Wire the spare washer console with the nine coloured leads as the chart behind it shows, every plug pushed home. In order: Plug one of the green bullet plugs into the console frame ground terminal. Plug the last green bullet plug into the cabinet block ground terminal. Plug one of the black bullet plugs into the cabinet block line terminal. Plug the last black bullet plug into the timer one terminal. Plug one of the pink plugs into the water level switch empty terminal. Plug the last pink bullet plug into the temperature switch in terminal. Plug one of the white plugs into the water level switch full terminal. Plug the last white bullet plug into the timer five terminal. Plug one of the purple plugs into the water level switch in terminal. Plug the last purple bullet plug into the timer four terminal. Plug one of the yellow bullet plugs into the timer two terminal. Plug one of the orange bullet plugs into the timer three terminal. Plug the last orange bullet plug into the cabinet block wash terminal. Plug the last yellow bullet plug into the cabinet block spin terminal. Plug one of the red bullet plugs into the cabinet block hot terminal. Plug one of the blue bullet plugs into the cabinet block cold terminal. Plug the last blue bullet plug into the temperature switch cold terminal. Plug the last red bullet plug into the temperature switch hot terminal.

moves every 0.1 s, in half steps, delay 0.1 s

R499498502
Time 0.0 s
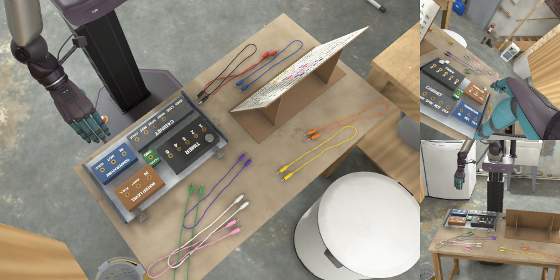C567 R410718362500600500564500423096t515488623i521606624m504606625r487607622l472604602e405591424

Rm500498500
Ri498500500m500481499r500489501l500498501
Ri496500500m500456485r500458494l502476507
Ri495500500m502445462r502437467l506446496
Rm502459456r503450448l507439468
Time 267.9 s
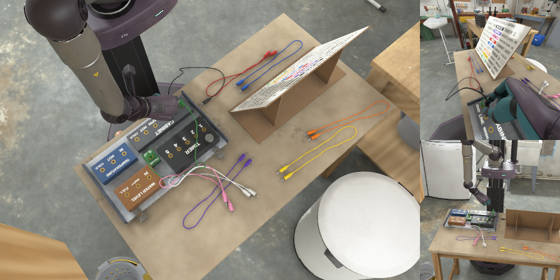C567 R453754394499583556600505495001t514536625i516558627m507544567r490542560l478540555e425623368

R495576504
R498568503e485572470
R499548502e491550481
R499526502e494526491
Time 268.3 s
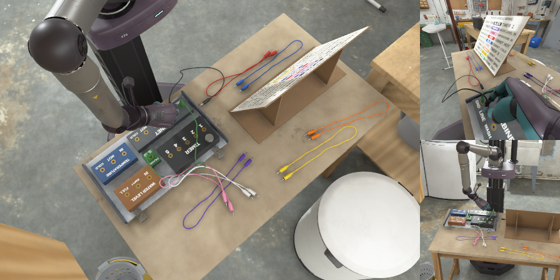C567 R453766395504581558600501493001t513536625i516558627m507544567r490542560l478540555e421638360

Re500510497
hold
hold
hold
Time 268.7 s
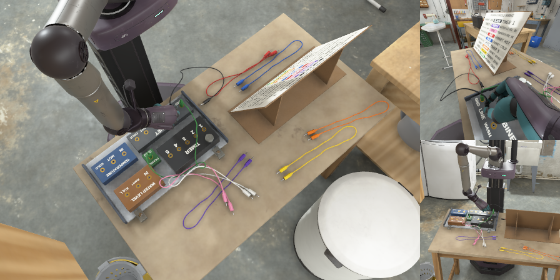C567 R453768395504581558600501493001t513536625i516558627m507544567r490542560l478540555e420641359

hold
hold
R500500503
hold
hold
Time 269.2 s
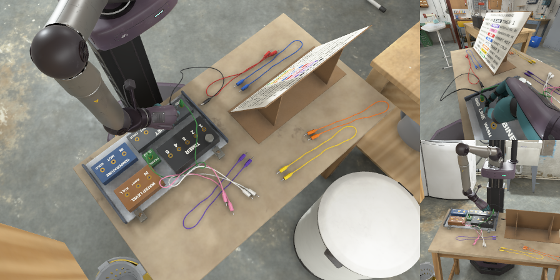C567 R453768395504581558600501493001t513536625i516558627m507544567r490542560l478540555e420641359

R501506506497500500500t501509497i502491497
R503514507496502499500
R504516505m500500499r500500499l500501499
R500514503
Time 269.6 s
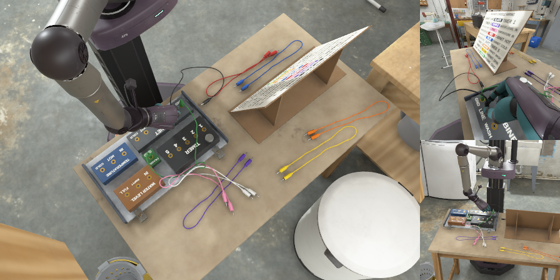C567 R453770396504582557600501492000t513536624i516558627m507544567r490542560l478540555e420642359

hold
R500506503
hold
hold
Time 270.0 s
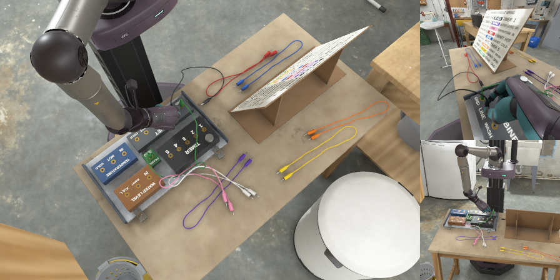C567 R453771396504582557600500492000t513536624i516558627m507544566r490542559l478541554e419644358

hold
hold
R499506502
R499510502
hold
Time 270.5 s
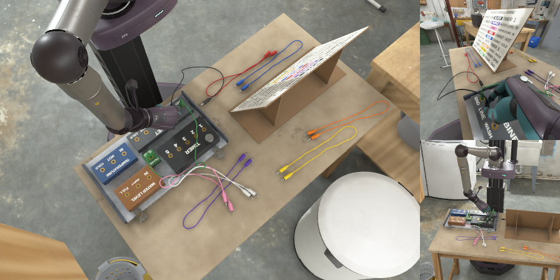C567 R453772396504582557600500492000t513536624i516558627m507544566r490542559l478541554e419644358

Rt501510497i501489497m500500499r500501499l501500499
Rt501512496i501488496m500500498r499501498
Rt501513496i502486495m500500497l500501498
Rt501514496i502485495r500501498
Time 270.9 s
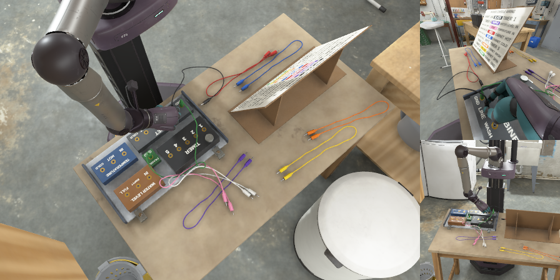C567 R453773396504582557600500492000t514536624i516558627m507545565r490542558l479541553e419645358

Rt501515495i502484494
Rt501516495
Ri503483494
Ri503484494
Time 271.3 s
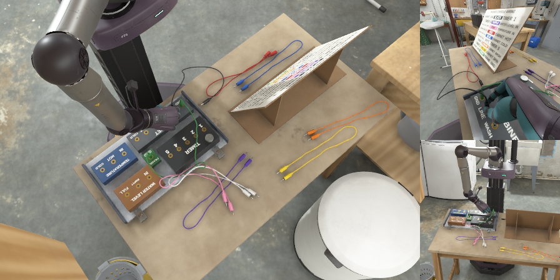C567 R453773396504582557600500492000t514536624i516557626m507545563r490543556l478542551e419645358

R498504503t502523491i504477491
R496508502t503529488i505472487
R496512502t503529487i505471486
R496514502e491516496
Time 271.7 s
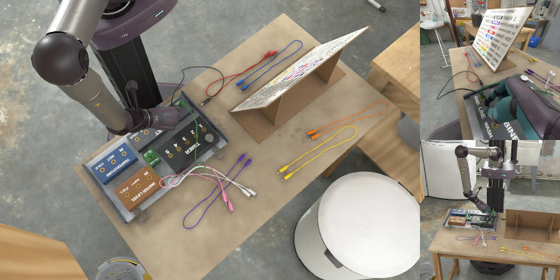C567 R453773396504582557600500492000t514537624i517557627m507545563r490543556l478542551e419645358

R498514503t504528488
R498516503
R498516503
R498518503
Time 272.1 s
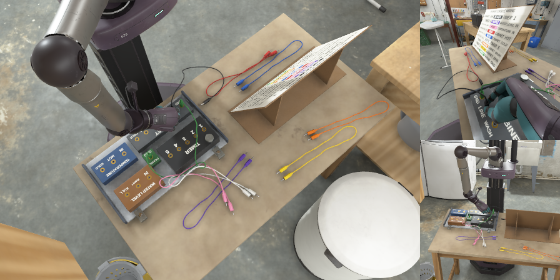C567 R453774395505582557600500492000t514537624i516557626m507544563r490543556l478542551e418646357

hold
hold
hold
R497512505
hold
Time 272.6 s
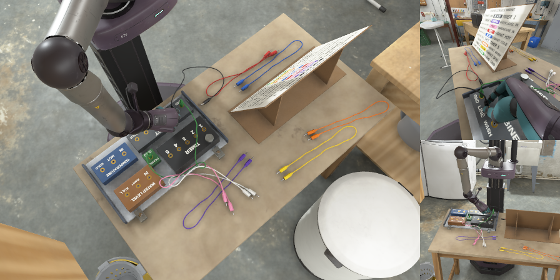C567 R453775395505582557600500492000t515537624i516557626m507544563r490543556l478542551e418647357

R498508503
R496506502
hold
R497508500
R497510500
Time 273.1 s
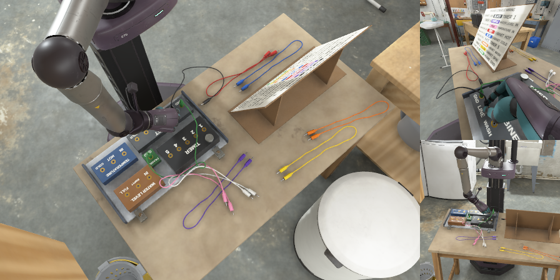C567 R453774395505582557600500492000t515537624i516557626m507544563r490543556l478542551e419647357

R497512500
hold
R498512503
hold
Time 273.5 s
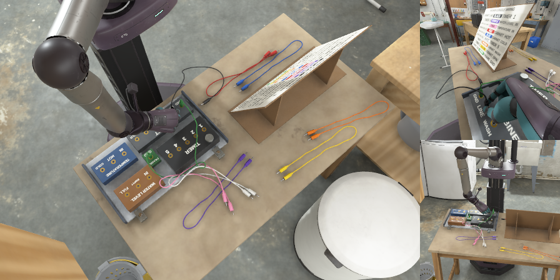C567 R453775395505582557600500492000t515537624i516557626m507544563r490543556l478542551e419647357

hold
R498508503
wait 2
R498500503
R499498504t502521492i504477491
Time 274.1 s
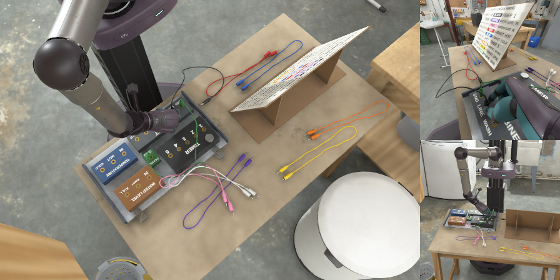C567 R453776395505582557600500492000t515537624i516557626m507544563r490543556l478542551e419648357

Rt501507498i501492498
Rt501499500i500501500
Rt500497500i499503500
Rt501495500i500504499
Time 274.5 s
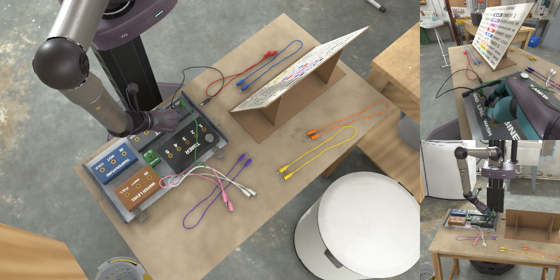C567 R453775395504582557600500492001t514535625i516558627m507544563r490543556l478542551e419648357

Rt501491499i499509498m500500502r500498503l500498503
Rt501494500i499507499m500499507r500499503l500499503
Rt500498500i499504500m500500506r500498507l501498505
Rm500500503l501500503
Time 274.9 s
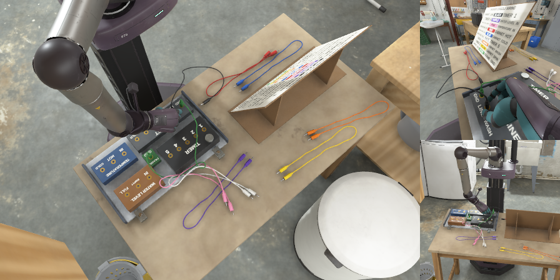C567 R453775395504582557600500492012t515528624i515566625m507544566r490542559l478540554e419648357

Ri500498500m500500502r500500503l500500503
Rm500500502r500500502l500500502
Rm499501503r500500502
Rm499500502
Rm500500502r500499501l500500501
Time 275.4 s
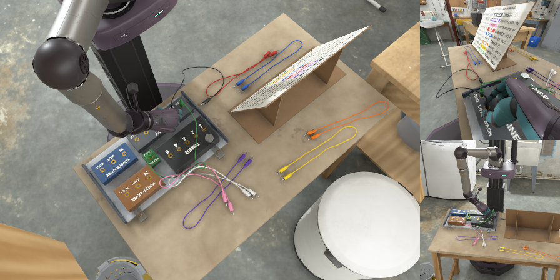C567 R453775395504582557600500492011t515529625i515565626m506544571r490541565l478540558e419648357

Rm500500502
R500490497m500500502
R500476493l501499501
R499454487
R499434484e507432522
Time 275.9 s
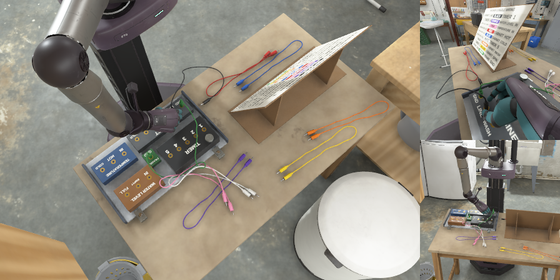C567 R453773394504582557600500492011t515528625i515565626m506544574r490540566l479539560e419646357

R499416487499500502500e510414531
R501406491499504504500e513402541
R506416499499510512500e522404545
R509442504498520523500e526420543
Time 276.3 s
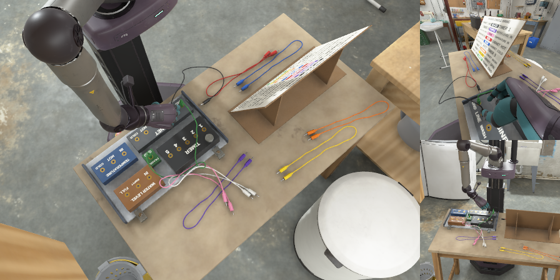C567 R453760392504583556600502491011t515528625i515565626m506544574r490540566l479539560e420633362

R513470509498526530500
R515486510496530534500
R514496512495532535500
R515500513493532537500
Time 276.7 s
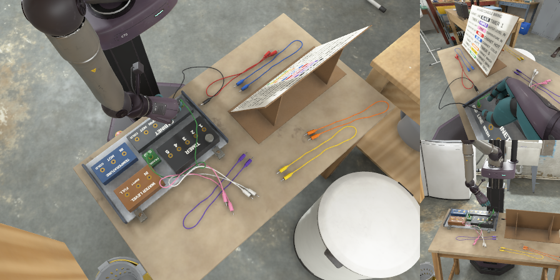C567 R455754393498584554595518476011t515528625i515565626m506544574r490540566l479539560e425621369

R517502514495532538500
R518502513495530538500
R518502513492530539500
R520504514492530539500
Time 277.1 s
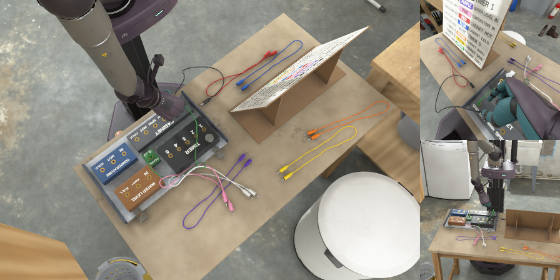C567 R458755395489584553583537458011t515528625i515565626m506544574r490540566l479539560e431615373

R518504516491528537500
R520504517489526539500
R522502518489526539500
R523504516488526541500
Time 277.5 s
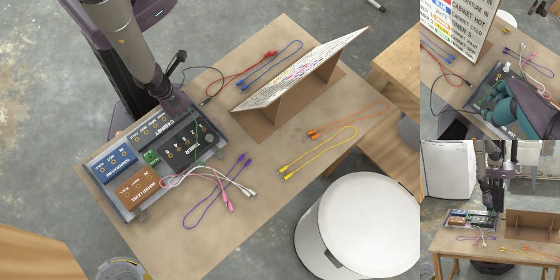C567 R461756397479583551565551444011t515528625i515565626m506544574r490540566l479539560e442612379

R524504517486524541500
R524504517483520542500
R526504519481518541500e602504587
R526506518478516541500e589510582
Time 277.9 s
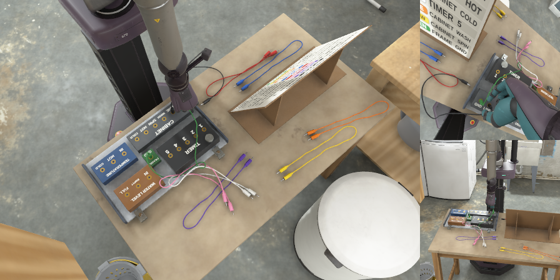C567 R465756399466581548543559432011t515528625i515565626m506544574r490540566l479539560e462610392

R528506520476512541500e584518582
R528506520474506540500
R528506522471500538500
R530508524467496536500
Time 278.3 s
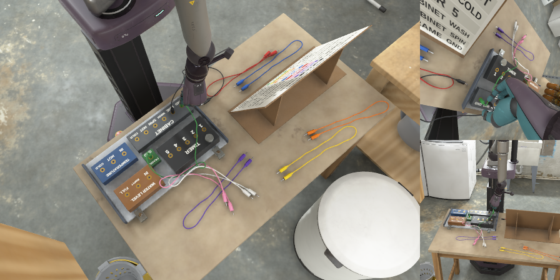C567 R469757402450577540524557421011t515528625i515565626m506544574r490540566l479539560e476613406

R529508525467490533500
R527508524464486531500
R525506523464482526500
R525506523462476522500
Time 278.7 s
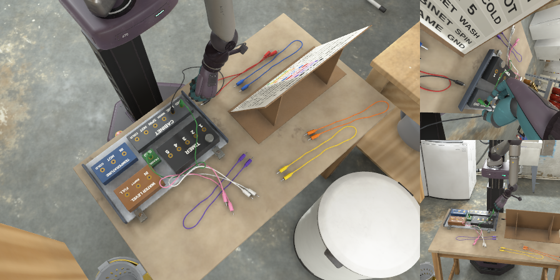C567 R473759406434572522519544412011t515528625i515565626m506544574r490540566l479539560e489619422

R523506523463472518500
R521506522464470513500e534548608
R518506523466468510500
R518506520465466507500
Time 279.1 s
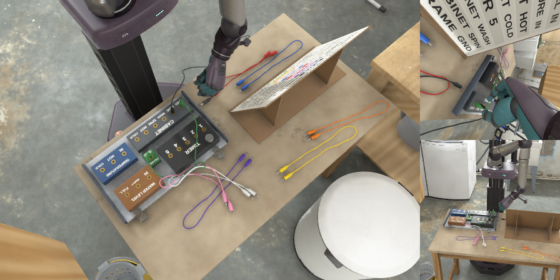C567 R477759408426567496529527408011t515528625i515565626m506544574r490540566l479539560e497627440

R515508520468464504500
R515508520469462502500
R511508520471460499500
R510510517472460498500
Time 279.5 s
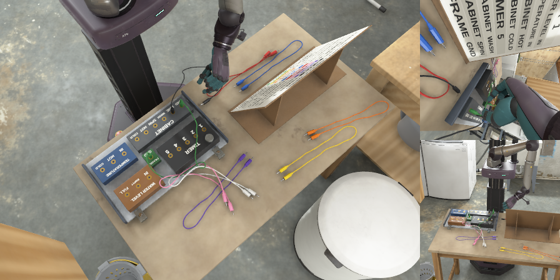C567 R481761411427561469547512413011t515528625i515565626m506544574r490540566l479539560e499635459

R507524515478466497500
R505546511485478497500
R503560507
R500560503
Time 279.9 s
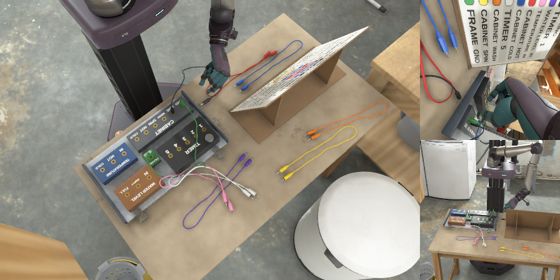C567 R482765412436557449562501422011t515528625i515565626m506544574r490540566l479539560e498645475

R500544500500498500500
R498524499
R497510500
Re504502491
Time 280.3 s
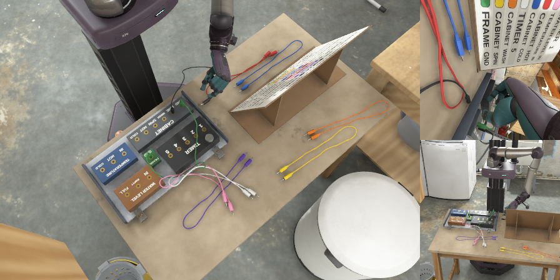C567 R483772412436557448563500422011t515528625i515565626m506544574r490540566l479539560e499654477

hold
hold
R498498499
R498500499
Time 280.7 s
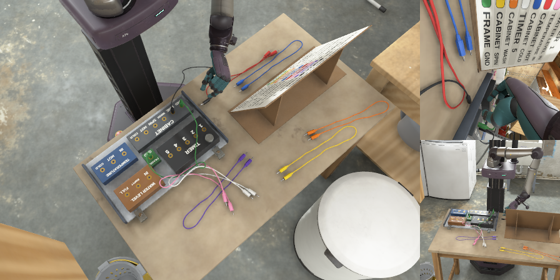C567 R483773412436557448563500422011t515528625i515565626m506544574r490540566l479539560e499654476

R497510500497498498500
R497524500495496497500
R496534502493496493500
R497538500493496493500
R497538500
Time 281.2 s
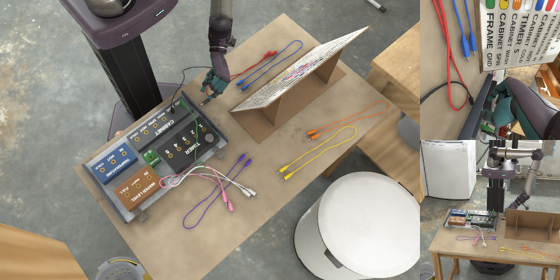C567 R483776413438557446564498423011t515528625i515565626m506544574r490540566l479539560e499658478

R497534500
R497528500
R497520500
hold
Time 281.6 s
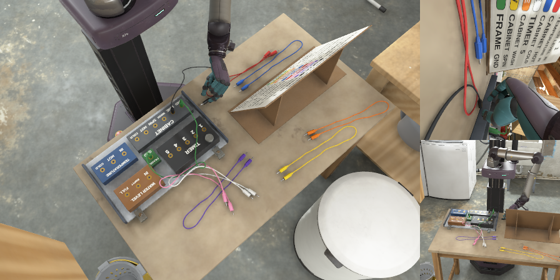C567 R483782413440557444565495424011t515528625i515565626m506544574r490540566l479539560e499665480

hold
hold
R498500499
hold
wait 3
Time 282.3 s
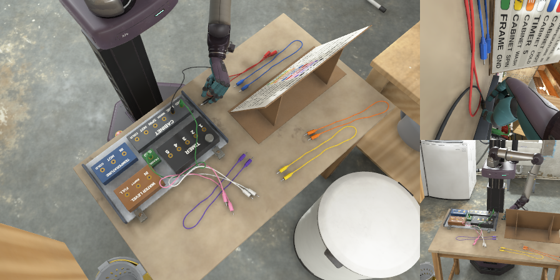C567 R483783413440557444565495424011t515528625i515565626m506544574r490540566l479539560e499667480

R497500498
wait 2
R499498502498494499500
R499498504498490499500
R499500504
